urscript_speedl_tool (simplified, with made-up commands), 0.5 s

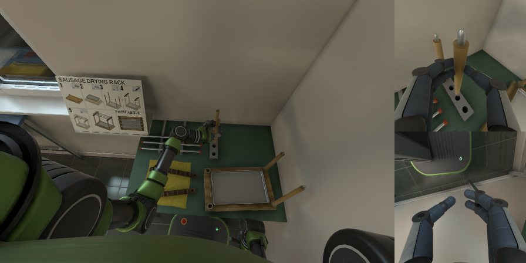R 230 1075 -41, 1 100 7, 20 -7 98, 16, tips 0 -18 145, 12 16 146, -12 16 146. L 104 770 480, 60 43 67, 74 1 -67, 12, tips 0 13 144, 12 -17 147, -12 -16 147. Base. Camera 1825, 0 86 50, 100 0 0

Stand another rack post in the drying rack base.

right: speedl(in_tool([0.000, -0.001, 0.000, 0.00, 0.00, 0.00]), a=5)
right: rq_move(223)
right: set_thumb([0.000, 0.000, 0.000])
right: set_index([0.000, 0.000, 0.000])
right: set_middle([0.000, 0.000, 0.000])
left: speedl(in_tool([-0.065, 0.153, -0.175, -0.32, -0.01, 0.17]), a=5)
left: rq_move(255)
left: set_thumb([0.000, 0.000, 0.000])
left: set_index([0.000, 0.000, 0.000])
left: set_middle([0.000, 0.000, 0.000])
set_base([0.000, 0.000, 0.000])
